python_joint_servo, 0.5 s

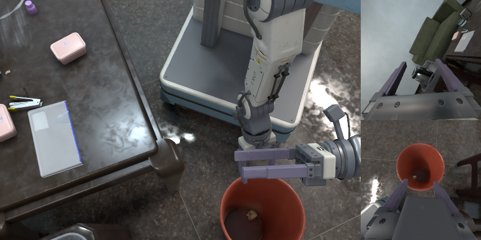R joints -44 81 95 0 -23 0, 639 157 480, 33 31 -89, 69 -72 0, 70. L joints 20 61 110 93 87 -46, 739 93 805, 40 -92 -4, -53 -20 -82, 80. Torso joints 571. Camera 939 49 1380, -37 -14 -92, -37 93 1
right.servo_j([-0.761, 1.419, 1.651, -0.002, -0.395, 0.002])
right.gripper.move(0.070)
left.servo_j([0.346, 1.068, 1.919, 1.630, 1.519, -0.812])
left.gripper.move(0.080)
torso.move(0.571)

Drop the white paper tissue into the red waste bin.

finish()
